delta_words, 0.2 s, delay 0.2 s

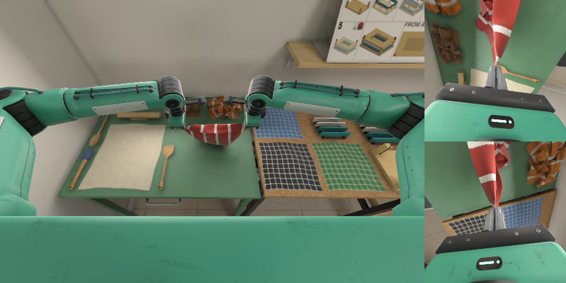R 141 510 441, 0 97 25, 1 -25 97, 3. L -123 514 439, 0 97 24, -1 24 -97, 3. Base. Head 0 55. Camera 1505, 0 82 57, 100 0 0

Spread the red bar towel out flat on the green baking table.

R right 5 up 67 away 27 tipaway 6 open 1 L left 2 up 67 away 29 tipaway 6 open 1 B500500500
